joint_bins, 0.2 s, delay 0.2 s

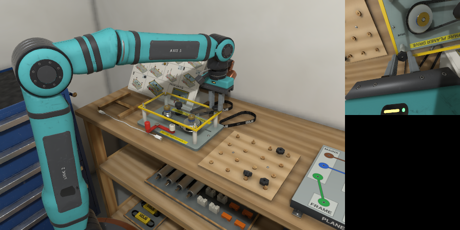R joints 30 -1 102 0 79 -17, 568 -297 105, 0 0 -100, 22 98 0, 27. Camera -297 -589 612, 75 42 -51, 46 -89 -5

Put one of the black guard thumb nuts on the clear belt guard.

128 128 128 128 128 213 0
